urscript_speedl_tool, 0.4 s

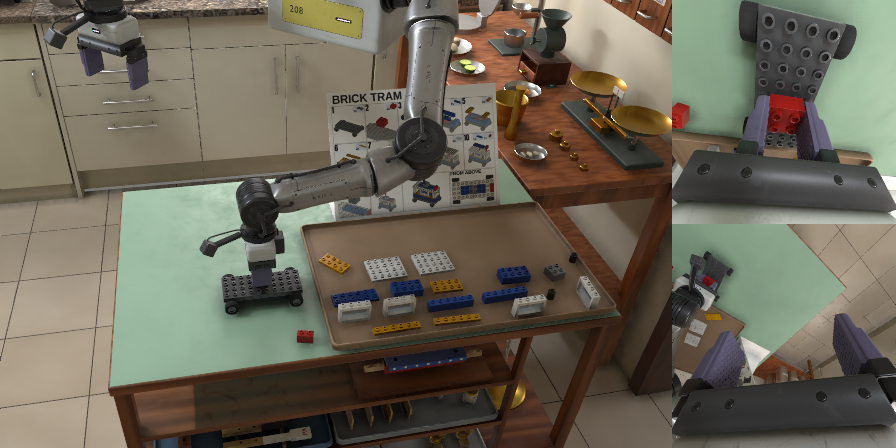R -375 521 1100, 0 100 0, -88 0 47, 94. L -120 897 995, 1 100 0, -21 1 98, 30. Base. Camera 958, 2 61 79, 100 -4 0

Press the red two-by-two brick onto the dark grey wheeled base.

speedl(in_tool([0.000, 0.000, 0.000, 0.00, 0.00, 0.00]), a=5) # right
rq_move(0) # right
speedl(in_tool([-0.001, 0.001, 0.008, 0.00, 0.00, 0.01]), a=5) # left
rq_move(255) # left
set_base([0.000, 0.000, 0.000])
